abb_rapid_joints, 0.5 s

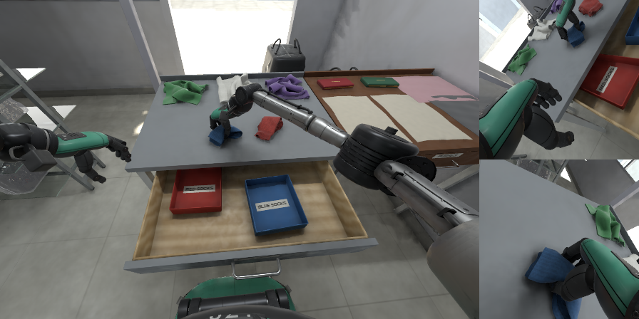R joints 76 14 -72 56 75 -53 -16, 645 15 815, -1 0 -100, 61 79 -1, 17, tips 15 30 124, 21 62 125, 4 62 125, -13 58 122, -27 60 109. L joints 104 93 -103 126 83 -48 5, 440 295 903, 0 0 -100, -87 50 0, 60, tips 15 -10 125, 21 -84 125, 4 -84 125, -12 -85 121, -28 -87 109. Torso joints 221. Base. Head -5 42. Camera 147 -7 1266, 63 -6 -77, -9 -100 1
T_ROB_R: MoveAbsJ [76.2,13.8,-71.6,56.3,75.1,-52.5,-16.5], vmax, fine, tool0;
T_ROB_R: g_MoveTo 16.7;
T_ROB_R: Set_thumb [15.2,30.5,124.3];
T_ROB_R: Set_index [21.1,62.3,125.3];
T_ROB_R: Set_middle [4.5,61.9,125.2];
T_ROB_R: Set_ring [-12.8,57.7,122.0];
T_ROB_R: Set_little [-27.1,59.6,109.4];
T_ROB_L: MoveAbsJ [104.2,92.9,-102.6,125.9,83.0,-47.6,4.6], vmax, fine, tool0;
T_ROB_L: g_MoveTo 59.7;
T_ROB_L: Set_thumb [15.2,-9.5,124.6];
T_ROB_L: Set_index [20.8,-84.2,125.3];
T_ROB_L: Set_middle [3.8,-84.3,125.4];
T_ROB_L: Set_ring [-12.5,-84.5,121.2];
T_ROB_L: Set_little [-27.7,-87.1,109.3];
Set_torso [221.2];
Set_base [0.0,0.0,0.0];
Set_head [-5.0,42.1];

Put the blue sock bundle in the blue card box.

T_ROB_R: MoveAbsJ [76.6,14.1,-71.5,57.0,74.9,-53.1,-15.9], vmax, fine, tool0;
T_ROB_R: g_MoveTo 14.1;
T_ROB_R: Set_thumb [15.2,31.1,124.1];
T_ROB_R: Set_index [21.0,61.1,125.1];
T_ROB_R: Set_middle [4.5,60.8,125.1];
T_ROB_R: Set_ring [-12.8,56.5,121.9];
T_ROB_R: Set_little [-27.1,57.6,109.4];
T_ROB_L: MoveAbsJ [104.2,92.9,-102.5,125.9,83.0,-47.6,4.5], vmax, fine, tool0;
T_ROB_L: g_MoveTo 59.8;
T_ROB_L: Set_thumb [15.2,-9.4,124.5];
T_ROB_L: Set_index [20.8,-84.4,125.3];
T_ROB_L: Set_middle [3.8,-84.4,125.5];
T_ROB_L: Set_ring [-12.4,-84.2,121.2];
T_ROB_L: Set_little [-27.6,-87.1,109.3];
Set_base [0.1,0.0,0.0];
Set_head [-5.0,42.2];
